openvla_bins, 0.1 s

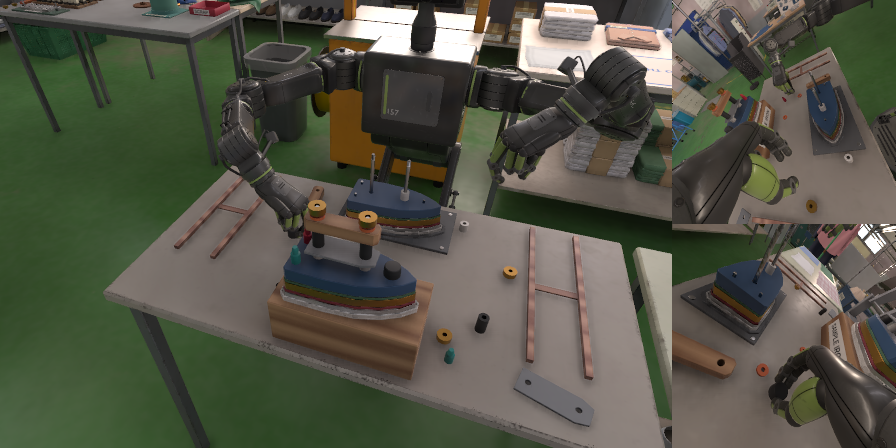R -96 10 973, 0 77 63, 92 25 -30, 19, tips 15 28 124, 24 62 126, 6 62 125, -9 41 57, -21 40 52. L 331 -95 812, 0 73 68, 100 -5 4, 29, tips 15 -24 125, 24 -69 126, 6 -69 126, -10 -40 66, -21 -39 60. Base. Camera 667, 0 -77 -64

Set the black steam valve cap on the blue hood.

129 116 117 128 127 127 11 129 129 127 127 126 127 128 128 128 127 129 128 128 129 127 128 128 128 128 128 128 78 128 128 128 128 128 128 128 128 128 128 128 128 128 128 128 128 128 128
